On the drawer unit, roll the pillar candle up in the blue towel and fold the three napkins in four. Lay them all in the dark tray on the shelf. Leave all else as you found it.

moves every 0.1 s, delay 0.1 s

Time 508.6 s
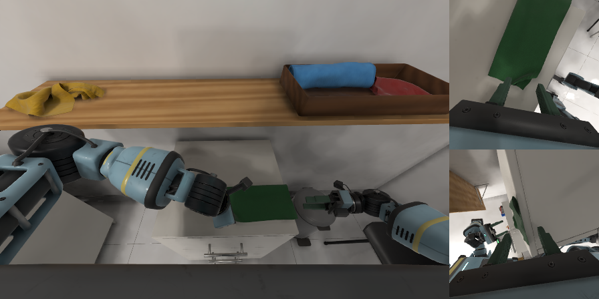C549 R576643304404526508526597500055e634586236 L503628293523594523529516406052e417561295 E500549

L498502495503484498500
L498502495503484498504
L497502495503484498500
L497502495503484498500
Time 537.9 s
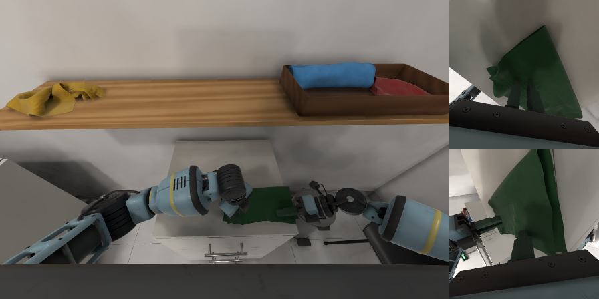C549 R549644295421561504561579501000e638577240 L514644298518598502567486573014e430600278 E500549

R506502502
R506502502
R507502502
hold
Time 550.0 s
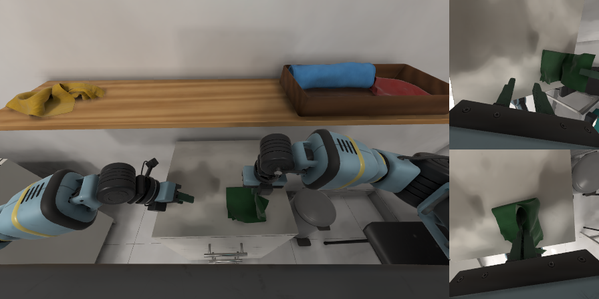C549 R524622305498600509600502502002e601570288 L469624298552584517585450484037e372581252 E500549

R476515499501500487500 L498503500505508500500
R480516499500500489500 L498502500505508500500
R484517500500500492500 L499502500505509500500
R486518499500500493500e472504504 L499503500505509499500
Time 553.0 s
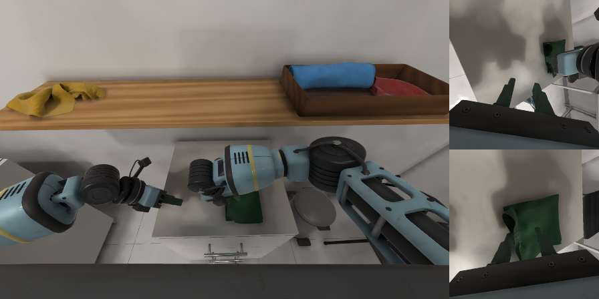C549 R507640306540591509591459501046e559569297 L460626298557581515577453458037e366575245 E500549

hold
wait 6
R498499500500500501506
R497498500500500503513
R496498500500500504500
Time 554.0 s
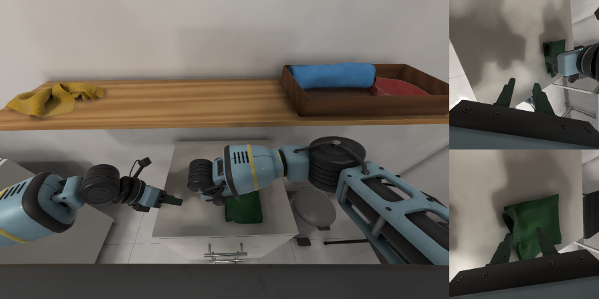C549 R506639306539591509592460501058e559569297 L460626298557581515577453458037e366575245 E500549

R496498500500500503507
R496499500500500503500
R496498500500500503500
R498493500500500505500
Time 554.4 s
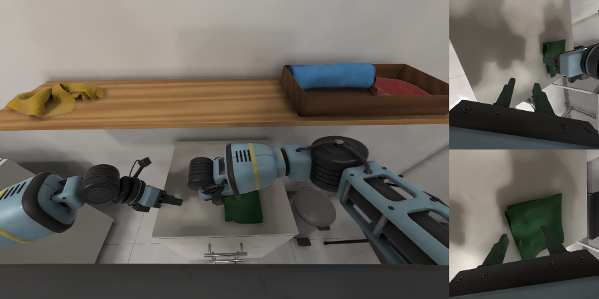C549 R505639306535593509593464502066e560569297 L460626298557581515577453458037e366575245 E500549

R500489500500500506500
R501487500500500507500
R502486500500500507497
R511485500500500509500
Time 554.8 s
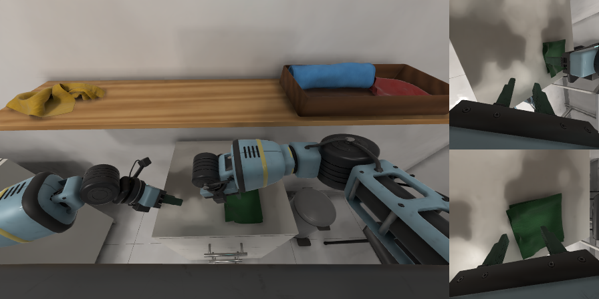C549 R504635306527596509596472502066e565567298 L460626298557581515577453458037e366575245 E500549

R520484499500500511497
R526483499500500511500
R526485500500500511500
R526493501502500509500
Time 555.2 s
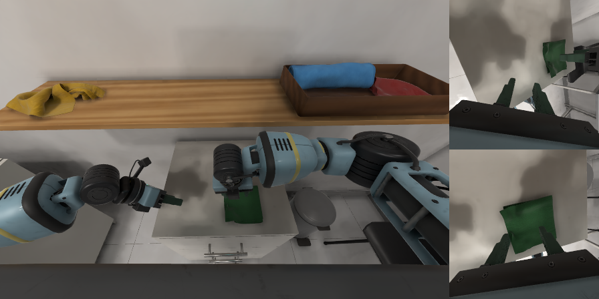C549 R512628306513599510599487502060e581564297 L460626298557581515577453458037e366575245 E500549

R526501501504500506496
R526505501505500505500
R526505502505500505500
R526506502505500506500
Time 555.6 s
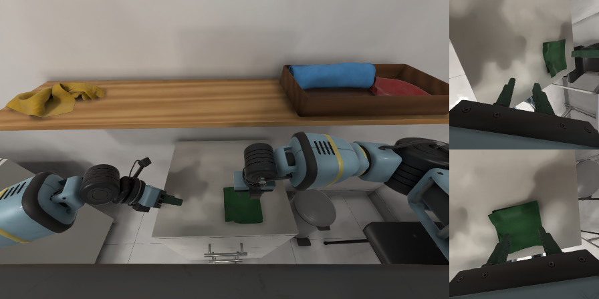C549 R523627307501599515600498501056e598564291 L460626298557581515577453458037e366575245 E500549

R524505501505500505500
R515503500503500503500
R504501500501500501497
hold
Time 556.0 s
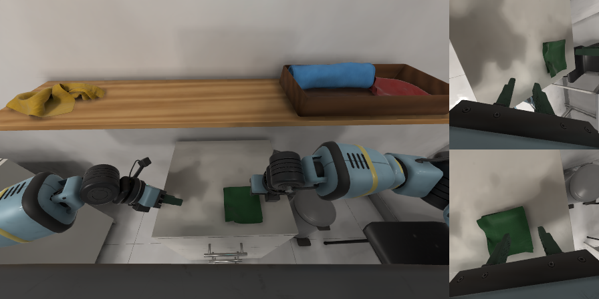C549 R532628307494598521600505502056e611565283 L460626298557581515577453458037e366575245 E500549

hold
hold
hold
R498512501e497503502
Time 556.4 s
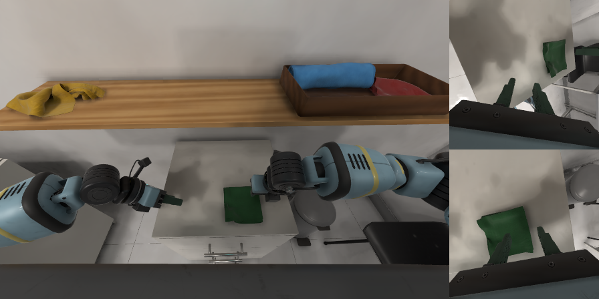C549 R532628307494598521600505502053e611565283 L460626298557581515577453458037e366575245 E500549

R496524501
R495529501
R495527501
R497520500
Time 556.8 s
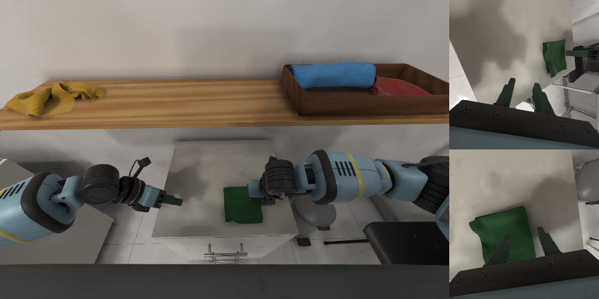C549 R530639307495598521600505502053e608570283 L460625298557581515577453458037e366575245 E500549

R499511500
R500506500
R500507500
R500507500
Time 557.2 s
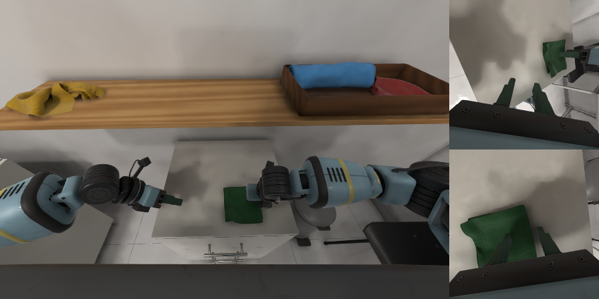C549 R530643307495598521600505502053e607572283 L460625298557581515577453458037e366575245 E500549

R499506500500500500494
R498504500
R495502500500500501494
R493502500
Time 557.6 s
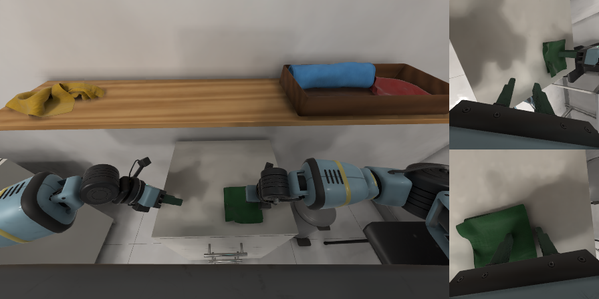C549 R530645308495598521600504502043e606573283 L460626298557581515577453458037e366575245 E500549

R492501500500500501494
R492501500
R494501500500500501494
R495501500
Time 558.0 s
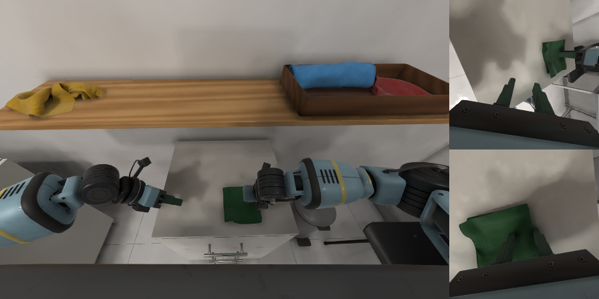C549 R527645307495598521600505501032e605574284 L460626298557581515577453458037e366575245 E500549

R495501500500500500494e496498503
R495501500
R495501501500500500494
R495501500
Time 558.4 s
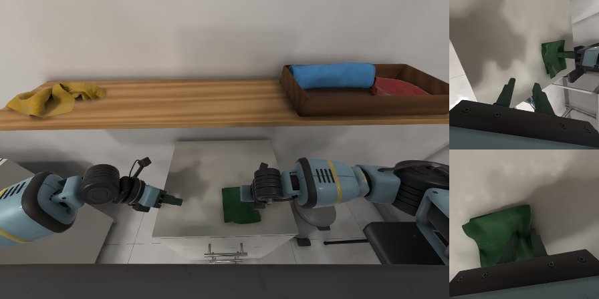C549 R525645307495598521600505502020e603574285 L460626298557581515577453458037e366575245 E500549

R496501500500500500494
hold
R499502500500500500495
hold
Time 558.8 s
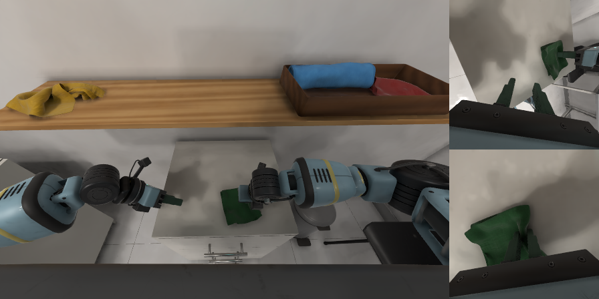C549 R524645308494598521600505501011e601574286 L460626298557581515577453458037e366575245 E500549

R500502500500500500497
hold
R501502500500500500497
hold
R500502500500500499497
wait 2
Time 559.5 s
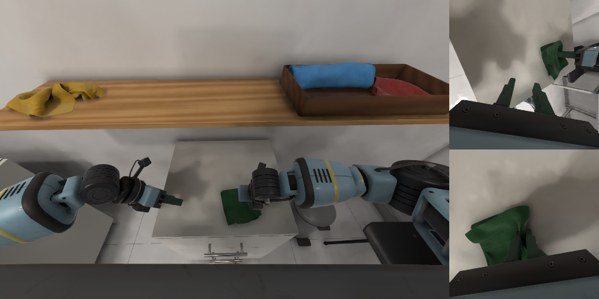C549 R524645308494598521600506501010e601574286 L460626298557581515577453458037e366575245 E500549

R501502500
R501501500
R500495500
R499489499500500499500
R499484499500500499497
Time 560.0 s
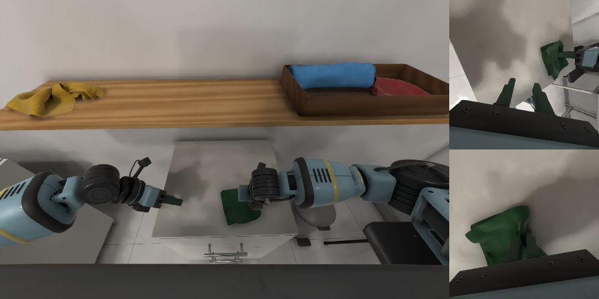C549 R524644307495598521600505501009e601574286 L460626298557581515577453458037e366575245 E500549

R498483499500500499500
R496482499500500498500
R492480499
R491479499500500498500
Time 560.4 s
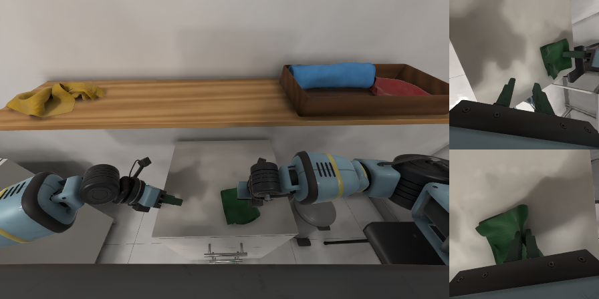C549 R522636307497598521600503501009e599570288 L460626298557581515577453458037e366575245 E500549

R491479498e490488509
R491479498500500498500e489487509
R491479498e489488508
R493478498501500499500
